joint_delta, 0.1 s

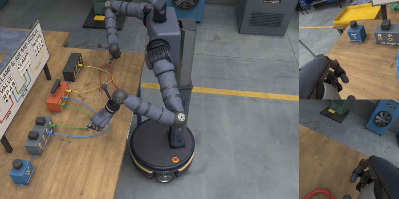R joints 82 39 -123 125 -118 103 25, 359 -263 46, 24 -7 -97, -26 -97 0, 14, tips 17 27 106, 17 67 108, 7 44 74, -10 40 66, -21 39 59. L joints -24 54 44 127 52 -84 46, 401 480 217, 14 -19 -97, -82 -57 -1, 14, tips 17 -26 106, 17 -68 108, 6 -44 74, -10 -40 66, -22 -39 59. Torso joints 786. Base. Camera 218 1435 1366, -5 -70 -72, -100 8 0

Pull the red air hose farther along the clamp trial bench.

R504498497500504497501501t500500500i500501500m500500500r500500500l500500499 L500500500501500499500501t499500500i500499500m500500500r500500500l500500500 B500500500
